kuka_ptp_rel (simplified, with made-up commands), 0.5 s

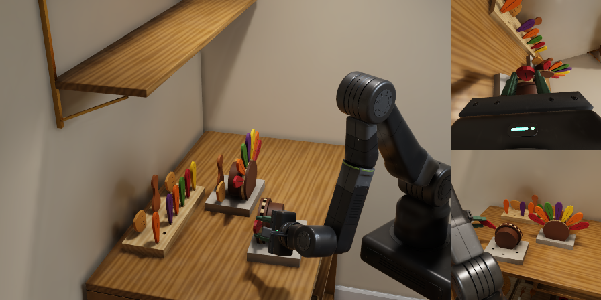R joints -89 50 112 -80 73 90, 289 408 142, 94 -8 -32, 28 -36 89, 35. Torso joints 456. Base. Camera -725 1341 1046, 70 -56 -44, -63 -77 -2

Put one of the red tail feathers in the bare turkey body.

PTP_REL {A1 0.17, A2 -0.09, A3 0.31, A4 -0.20, A5 -0.42, A6 0.30}
GRIP(50.4)
